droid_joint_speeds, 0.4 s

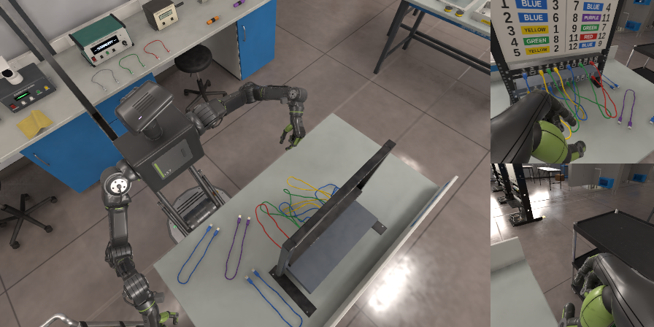R joints 29 34 1 107 21 -89 68, 567 -375 226, 45 33 -83, 60 -80 0, 17, tips 17 25 106, 17 69 108, 6 44 74, -10 40 66, -21 39 60. L joints -27 65 54 103 114 -86 5, 332 421 284, -11 -63 -77, -99 17 1, 14, tips 15 -26 124, 15 -67 126, 7 -44 74, -10 -40 66, -21 -39 60. Torso joints 449. Base. Camera 752 -131 1322, -40 30 -87, 68 73 -6

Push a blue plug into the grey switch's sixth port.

[-0.14, 0.16, 0.12, -0.15, 0.67, 0.27, -0.70, 0.83, 0.000, -0.001, 0.000, 0.000, 0.000, 0.000, 0.000, 0.000, 0.000, 0.000, 0.000, 0.000, 0.000, 0.000, 0.000, 0.00, 0.00, 0.00, 0.00, 0.00, 0.00, 0.00, 0.85, 0.000, 0.000, 0.000, 0.000, 0.000, 0.000, 0.000, 0.000, 0.000, 0.000, 0.000, 0.000, 0.000, 0.000, 0.000, 0.000, 0.000, 0.000, 0.000]
